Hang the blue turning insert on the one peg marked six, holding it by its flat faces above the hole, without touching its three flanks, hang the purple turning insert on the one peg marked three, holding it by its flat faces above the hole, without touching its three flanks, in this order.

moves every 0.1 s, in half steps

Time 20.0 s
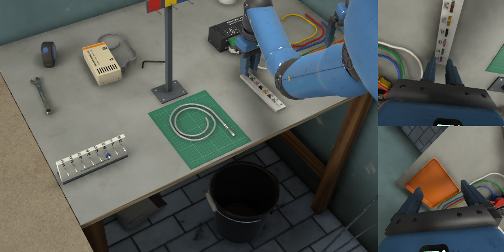C547 R625721542500600500400500494094e658672470 L555745538500600500415500448026e569682459

L500516500
L500508500
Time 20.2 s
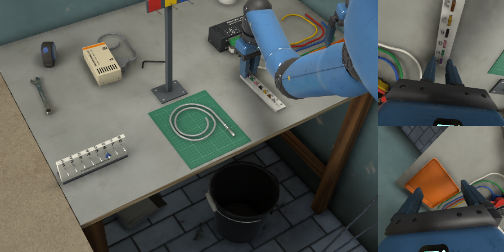C547 R625721542500600500400500494094e658672470 L555747538500600500415500448026e569682459

hold
hold
hold
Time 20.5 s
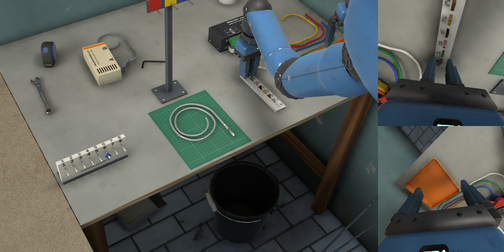C547 R625721542500600500400500494094e658672470 L555748538500600500415500448026e569682459

L501498498500500500474
hold
L500500500
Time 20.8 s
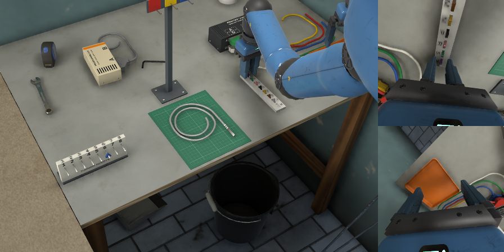C547 R625721542500600500400500494094e658672470 L555748538500600500415500448019e569682459

hold
hold
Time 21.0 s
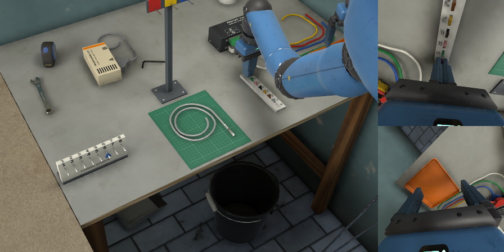C547 R625721542500600500400500494094e658672470 L555748538500600500415500448004e569682459

hold
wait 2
L499486497
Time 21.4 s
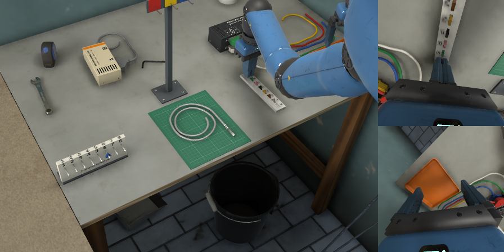C547 R625721542500600500400500494094e658672470 L555748538500600500415500448004e569682459

L496470495
L486456478499494502500
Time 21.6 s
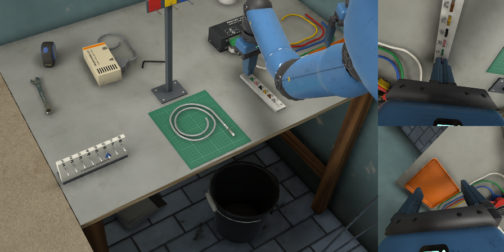C547 R625721542500600500400500494094e658672470 L555746538500600500415500448004e569683459

L470450458497486501500
L456454437497478501500
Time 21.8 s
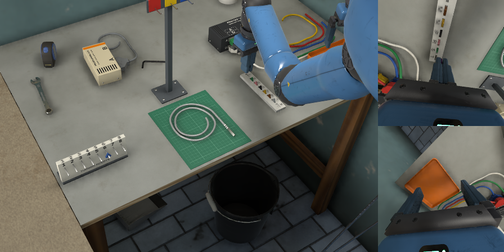C547 R625721542500600500400500494094e658672470 L553741535499600500417500445004e569685455

L442462421497472501500
L435474414494468501500
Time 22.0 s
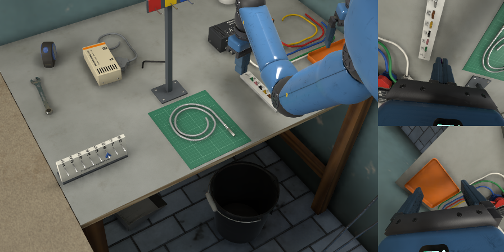C547 R625721542500600500400500494094e658672470 L546735525499600499424499435004e567689449

L434482411494468501500
L434488411499468502500
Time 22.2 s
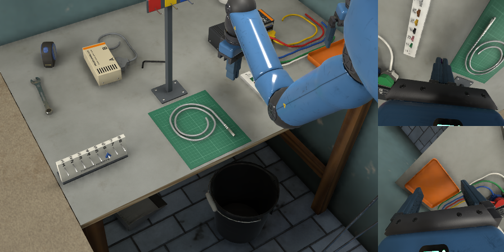C547 R625721542500600500400500494094e658672470 L539733515499600498432498427004e565693443

L433492412502468504500
L433496412506468506500
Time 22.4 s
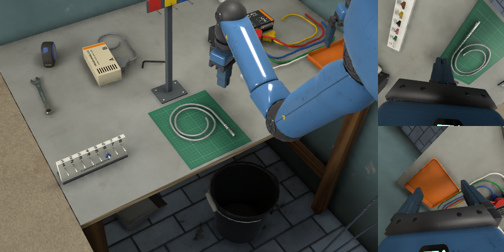C547 R625721542500600500400500494094e658672470 L533732508499600499439498421004e563696437

L432498414507470507500
L431500413506468506500
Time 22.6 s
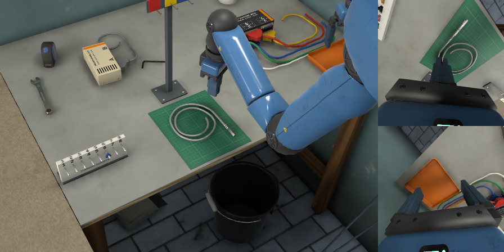C547 R625721542500600500400500494094e658672470 L526732499497600501449499414004e563699429

L432500414504468508500
L433498412503470507500
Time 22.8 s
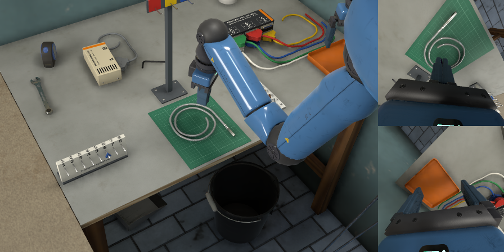C547 R625721542500600500400500494094e658672470 L516732487494600503463501407004e563700424

L433498412501470506500
L433498412501468506500
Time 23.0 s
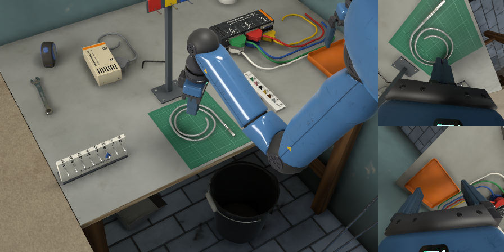C547 R625721542500600500400500494094e658672470 L509732478492600503473501404004e563702419

L433498412499468504500
L433500412498470503500
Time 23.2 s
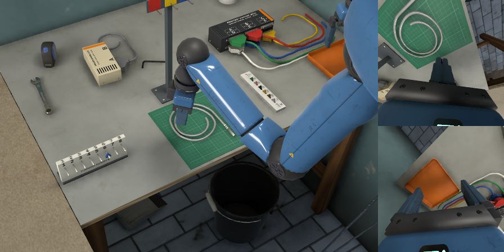C547 R625721542500600500400500494094e658672470 L503731470490599503483501402004e562702416

L432500411496470502500
L429500415494468501500
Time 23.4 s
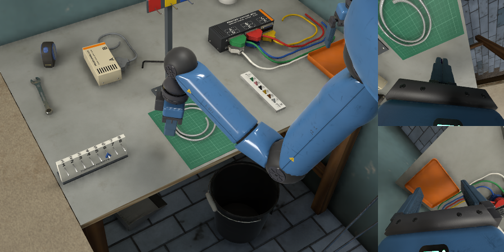C547 R625721542500600500400500494094e658672470 L494731458489599500497500400004e560702414

L427500418494468498500
L425500421493468496500
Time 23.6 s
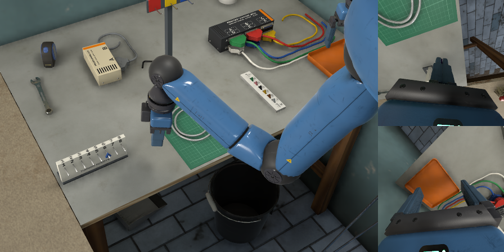C547 R625721542500600500400500494094e658672470 L488732451489599498506499400004e556701413

L420502425493468493500
L417504430491468489500
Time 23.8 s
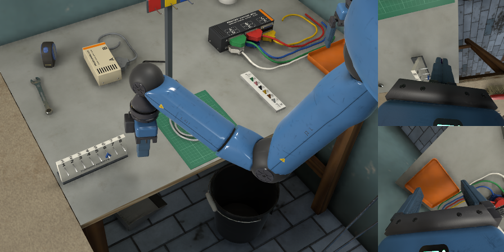C547 R625721542500600500400500494094e658672470 L479732443492600495519496402004e550699413

L415504436490468486500
L416504446492468487500
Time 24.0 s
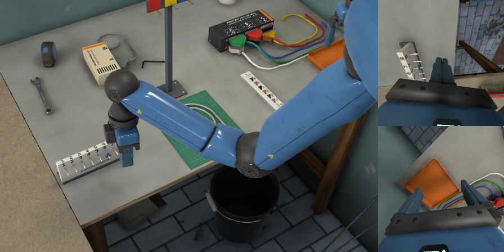C547 R625721542500600500400500494094e658672470 L468733434500599489533490406004e540695414

L417504455493472488500
L426506467496476495500
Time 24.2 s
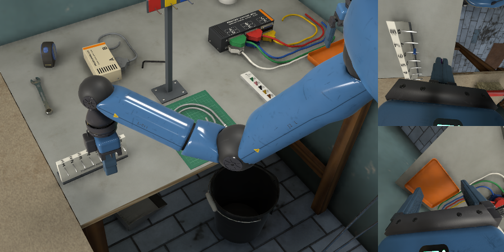C547 R625721542500600500400500494094e658672470 L458733429506599487543486411004e530689414

L438508485498480499500
L457508503499488502500
